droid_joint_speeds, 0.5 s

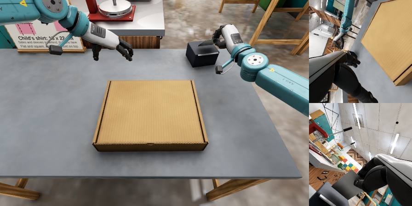R joints 68 42 -65 76 -44 -20 110, 762 -249 158, 81 15 -56, 55 11 83, 0, tips 15 40 123, 21 51 124, 4 51 124. L joints 119 36 -117 81 -50 39 112, 628 147 162, 38 3 -93, -5 100 1, 96, tips 15 12 123, 21 -106 124, 4 -106 125. Torso joints 240. Base. Head 0 52. Camera 171 0 487, 62 0 -79, 0 -100 0

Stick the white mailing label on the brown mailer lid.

[0.05, 0.08, -0.06, 0.11, 0.15, -0.05, -0.09, 1.00, 0.000, 0.000, 0.000, 0.000, 0.000, 0.000, 0.000, 0.000, 0.000, 0.00, 0.00, 0.00, 0.00, 0.00, 0.00, 0.00, 0.01, 0.000, 0.000, 0.000, 0.000, 0.000, 0.000, 0.000, 0.000, 0.000, 0.000, 0.000, 0.000, 0.000, 0.00, 0.00]
